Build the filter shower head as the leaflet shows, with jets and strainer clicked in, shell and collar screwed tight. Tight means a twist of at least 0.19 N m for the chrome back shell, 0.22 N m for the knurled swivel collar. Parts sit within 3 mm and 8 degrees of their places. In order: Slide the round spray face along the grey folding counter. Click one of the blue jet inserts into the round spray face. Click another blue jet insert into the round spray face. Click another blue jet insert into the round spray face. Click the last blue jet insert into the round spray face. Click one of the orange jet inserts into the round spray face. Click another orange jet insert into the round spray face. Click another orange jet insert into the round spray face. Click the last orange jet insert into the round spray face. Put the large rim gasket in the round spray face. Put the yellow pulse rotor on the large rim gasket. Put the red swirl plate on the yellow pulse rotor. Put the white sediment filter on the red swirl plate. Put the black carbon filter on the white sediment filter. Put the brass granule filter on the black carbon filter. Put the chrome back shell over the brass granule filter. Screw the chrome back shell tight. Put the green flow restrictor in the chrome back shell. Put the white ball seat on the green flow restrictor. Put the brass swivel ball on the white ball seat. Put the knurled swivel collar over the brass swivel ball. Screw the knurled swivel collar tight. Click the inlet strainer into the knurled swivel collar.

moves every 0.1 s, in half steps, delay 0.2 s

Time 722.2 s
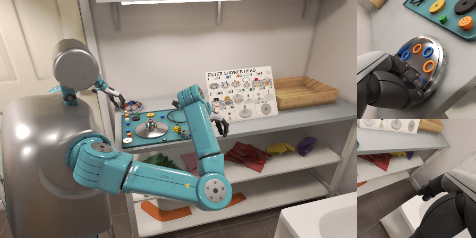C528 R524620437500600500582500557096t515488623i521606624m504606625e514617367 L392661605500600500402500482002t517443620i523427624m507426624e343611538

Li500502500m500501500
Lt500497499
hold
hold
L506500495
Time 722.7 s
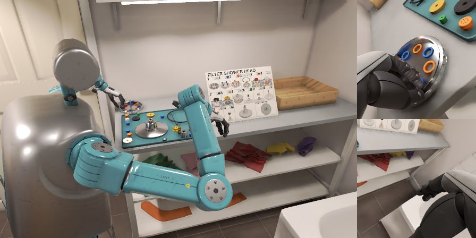C528 R524620437500600500582500558096t515488623i521606624m504606625e514617367 L392661605500600500402500482002t517444621i523427625m507427624e343611538

L512500492
L516500491
L516502491
L510502493
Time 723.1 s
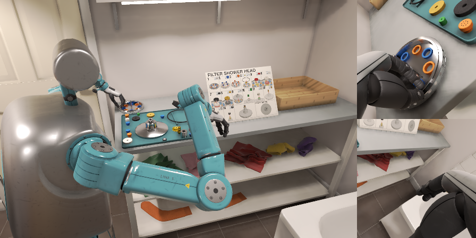C528 R524620437500600500582500558096t515488623i521606624m504606625e514617367 L393661604500600500402500482002t516445621i523428625m507427624e342611538

hold
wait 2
Lt500506502i500501500
Lt500518504i500499501m500498501
Lt499535504i501498501
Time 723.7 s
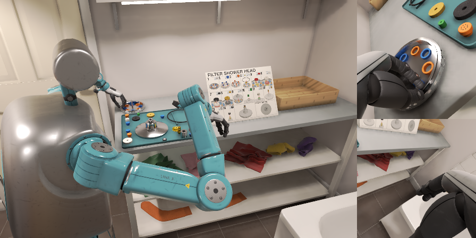C528 R524620437500600500582500558096t515488623i521606624m504606625e514617367 L395661603500600500402500482002t516445621i523427625m507427624e341611538

Lt500531502i501497500m500497501
Lt499522500
L500498500i500499500
hold
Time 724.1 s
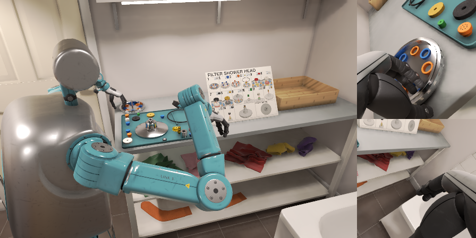C528 R524620437500600500582500557096t515488623i521606624m504606625e514617367 L395661603500600500402500482035t516475625i524425625m507425625e341611538

Lt500501500
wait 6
L501498502
hold
hold
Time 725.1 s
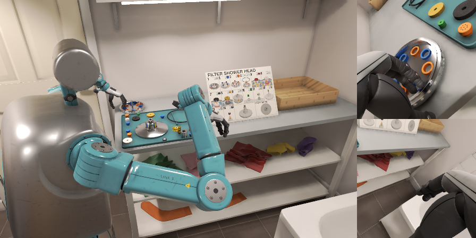C528 R524620437500600500582500558096t515488623i521606624m504606625e514617367 L395661603500600500402500482042t515482625i524424626m507424625e341611538

hold
R500498500 L500498500
R500490500e496492502 L500490500e501498497
R499478498e494482501 L500478500e503492497
R497468499e489472500 L499468498e505484496
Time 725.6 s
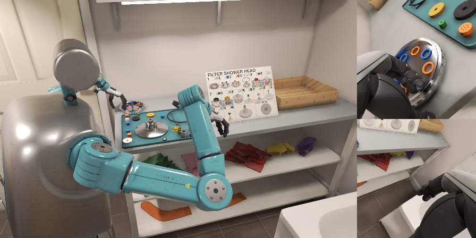C528 R524620437500600500582500557096t515488623i521606624m504606625e514617367 L395660604500600500402500482042t515482625i524424626m507424625e342611538

R497462499e487464499 L499462498e506478495
R498452501e487458499 L500454500e509472496
R500446500502500499500e488452503 L500446500500500500500e509468496
R500448500e489454500 L500448500e507466497
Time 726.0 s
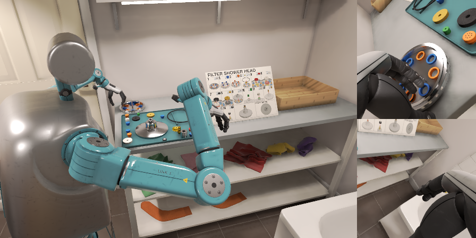C528 R524613437500600500582500558096t515488623i521606624m504606625e512611367 L395654603500600500402501482042t515482625i524425626m507424625e343608537

R500458500e488460499 L500458500e507466497
R500462500e488460499 L500462500500500500500e507466497
R500464500e488460499 L500462500e507466497
R500460500e488460499 L500460500e509466496
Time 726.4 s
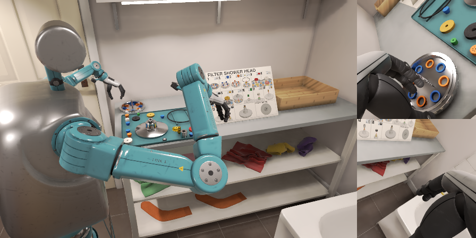C528 R524602437500600501582499557096t515488623i521606624m504606625e510602368 L395643603501600500402501482042t515482625i524425626m507424625e345601537

R500460500e488460499 L500462500e509464496
R500458500e488458499 L500458500e507460497
R500460500e490458498 L500460500e509460496
R500458500e491456500 L500458500e510458498
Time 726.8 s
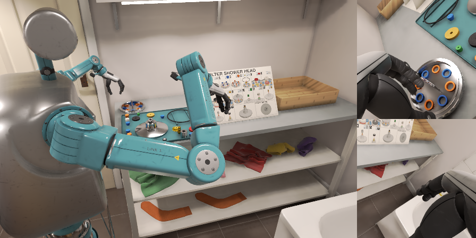C528 R524594437500600501582499558096t515488623i521606624m504606625e508593367 L395635603501600500402501482042t515482625i524425626m507424625e346593536

R500460500e491458500 L502460499e510458498
R500458500e491458500 L500458500e508458499
R500462500e491460500 L500460500e510460498
R500460500e491458500 L500460500e510458498
